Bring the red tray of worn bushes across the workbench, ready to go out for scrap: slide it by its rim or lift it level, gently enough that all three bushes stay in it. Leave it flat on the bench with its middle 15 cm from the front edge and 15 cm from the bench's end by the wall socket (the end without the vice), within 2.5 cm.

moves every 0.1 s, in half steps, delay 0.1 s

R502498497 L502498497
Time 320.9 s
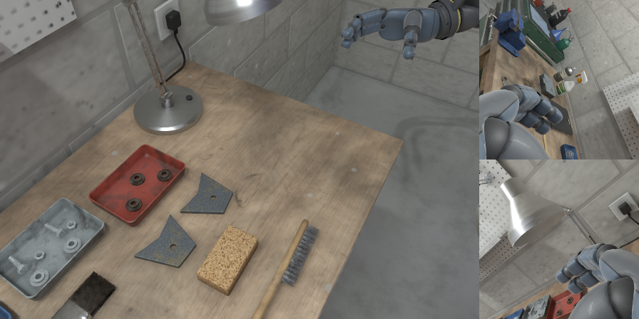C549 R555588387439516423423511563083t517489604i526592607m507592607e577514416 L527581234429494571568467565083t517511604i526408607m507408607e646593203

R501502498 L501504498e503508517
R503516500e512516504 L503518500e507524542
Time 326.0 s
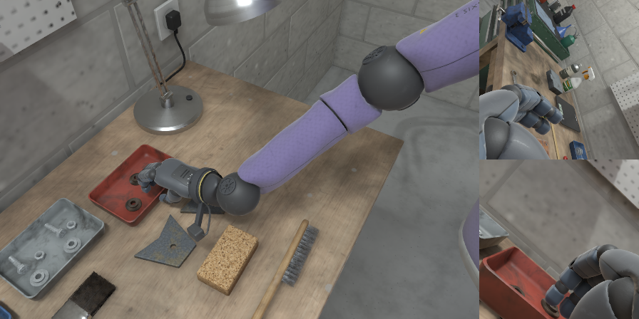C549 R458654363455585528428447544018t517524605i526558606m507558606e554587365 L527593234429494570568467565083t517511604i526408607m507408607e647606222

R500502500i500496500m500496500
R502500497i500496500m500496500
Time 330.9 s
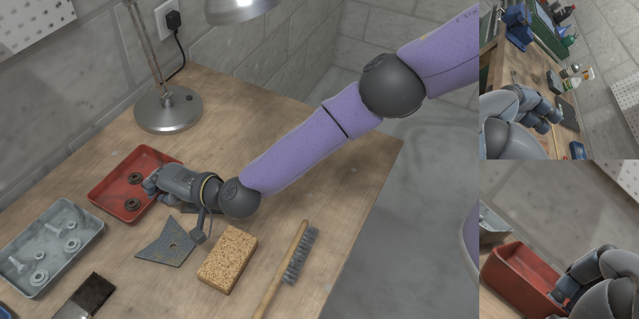C549 R459656363454584527428446544000t517533604i526546605m507546605e554588363 L527593234429494570568467565083t517511604i526408607m507408607e647606222

R506478499506500509500e501500508
R508468499507500510500e509500519
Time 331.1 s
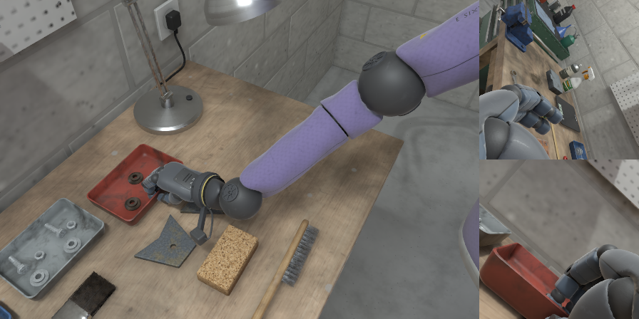C549 R459655363452583528429444543000t517533604i526546606m507546606e554588363 L527593234429494570568467565083t517511604i526408607m507408607e647606222

R513462499506500509500e512498531
R519460501
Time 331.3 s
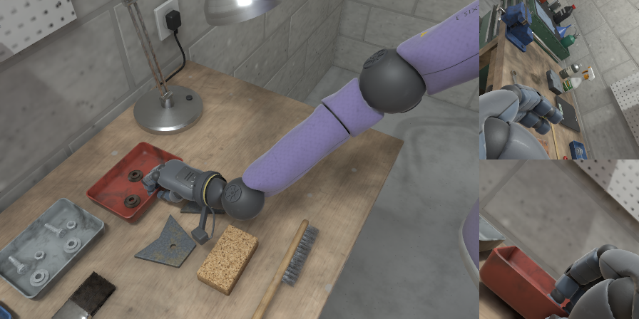C549 R460651363448580531432440541000t517533604i526546606m507546606e556588367 L527594234429494570568467565083t517511604i526408607m507408607e647606222

R518468503
R510482503
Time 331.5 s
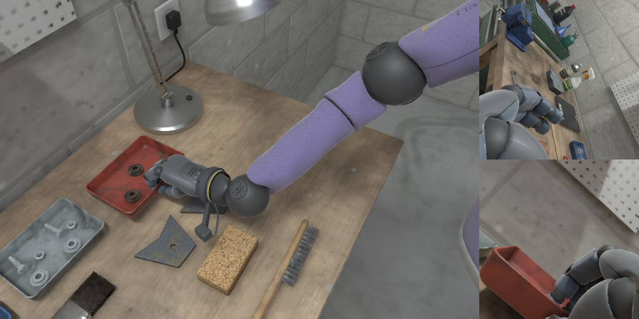C549 R461648363448579531432439541000t517533604i526546606m507546606e557587370 L527594234429494571568467565083t517511604i526408607m507408607e647606222

R503492500
hold
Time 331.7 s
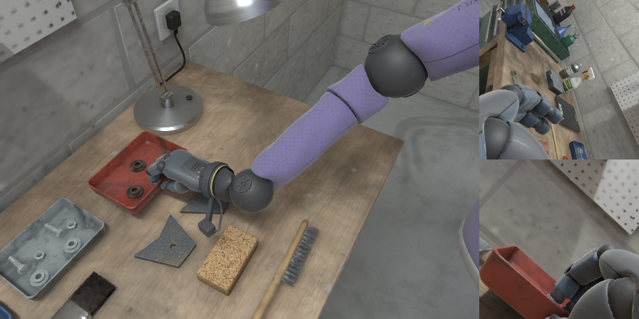C549 R462647363448579531432439541000t517533604i526546606m507546606e558587372 L527593234429494571568467565083t517511604i526408607m507408607e647606222

hold
hold
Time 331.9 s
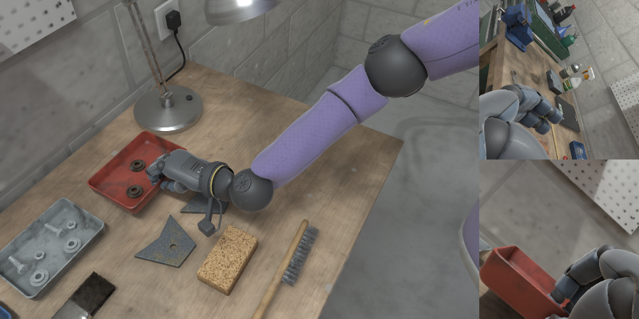C549 R462647363448579531432439541000t517533604i526546606m507546606e558587372 L527594234429494570568467565083t517511604i526408607m507408607e647606222

R516494502502500501500
R531492505
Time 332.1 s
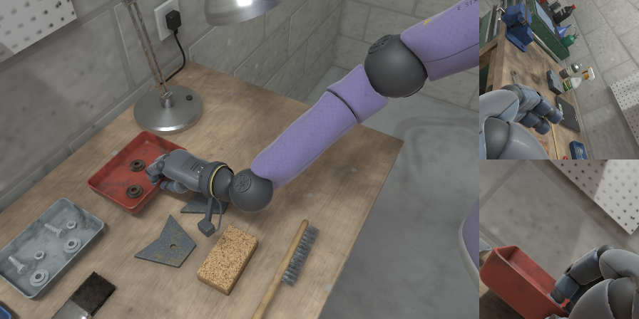C549 R462646363448579531432439541000t517533604i526546606m507546606e559587373 L527593234429494570568467565083t517511604i526408607m507408607e647606222

R546490511
R560488513503500502500
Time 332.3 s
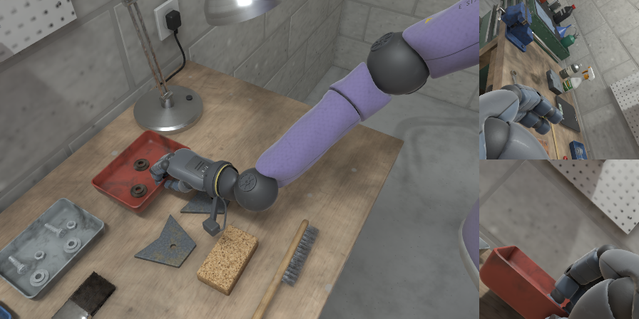C549 R466646364448579531432439541000t517533604i526546606m507546606e562587377 L527593234429494570568467565083t517511604i526408607m507408607e647606222

R574488516
R588488518
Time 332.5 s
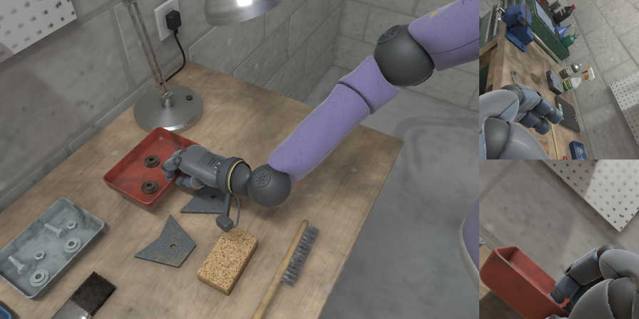C549 R471645366447579532432438540000t517533604i526546606m507546606e564587380 L527593234429494570568467565083t517511604i526408607m507408607e647606222

R597492522e549480559
R601496523e547476555
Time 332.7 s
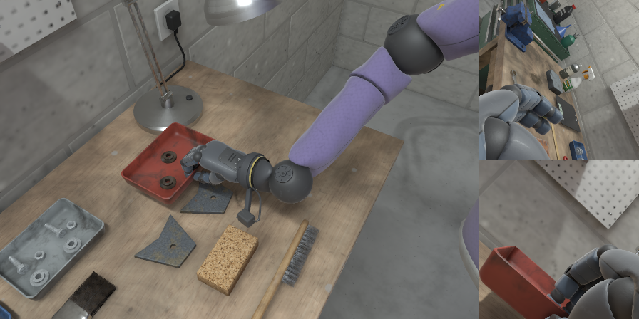C549 R481644368447579532432438540000t517533604i526546606m507546606e570586387 L527593234429494571568467565083t517511604i526408607m507408607e647606222

R600498522e547476548
R601498523e545476544
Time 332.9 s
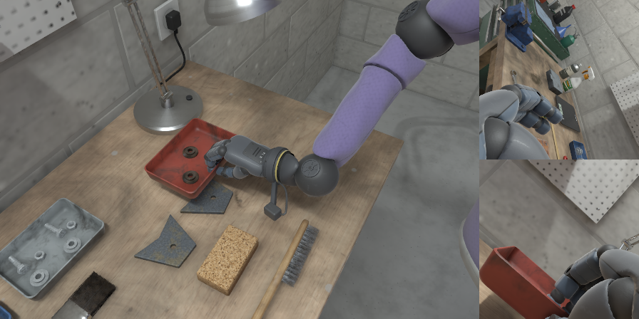C549 R494644371447579532433438540000t517533604i526546606m507546606e578581396 L527593234429494571568467565083t517511604i526408607m507408607e647606222

R601496523
R603498524502500501500
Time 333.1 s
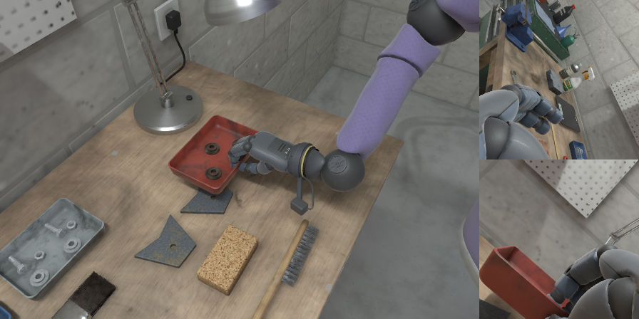C549 R505644374447579532433438540000t517533604i526546606m507546606e583578400 L527594234429494571568467565083t517511604i526408607m507408607e647606222

R601498523t502522490i500482489m500490495
R600500522
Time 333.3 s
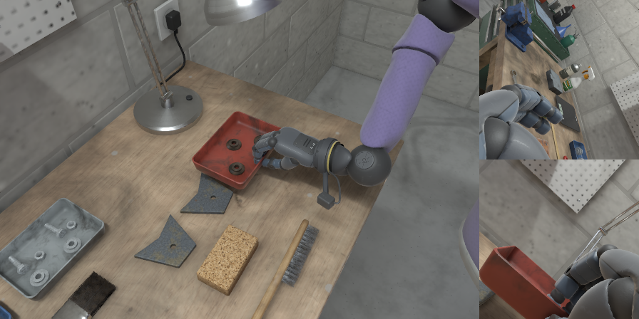C549 R516644377447578532433438540000t517533604i526546606m507546606e587575404 L527593234429494571568467565083t517511604i526408607m507408607e647606222

R600502522
R599506524
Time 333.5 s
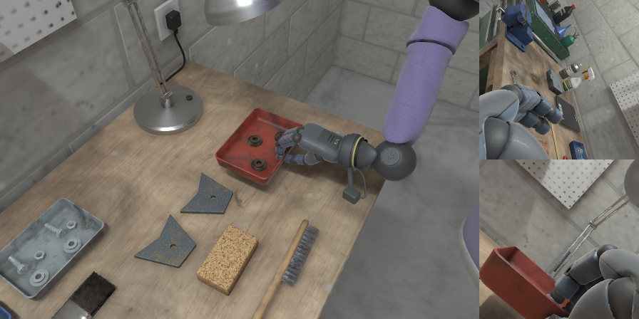C549 R527644379447578532433438540000t517533604i526546606m507546606e591573406 L527593234429494571568467565083t517511604i526408607m507408607e647606222

R593518522
R582530519e523504499
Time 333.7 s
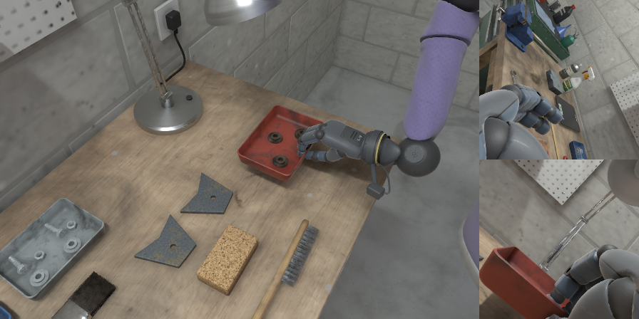C549 R538646382447578532433438540000t517533604i526546606m507546606e595572408 L527593234429494571568467565083t517511604i526408607m507408607e647606222

R561536514501500498500
R540538509500500497500
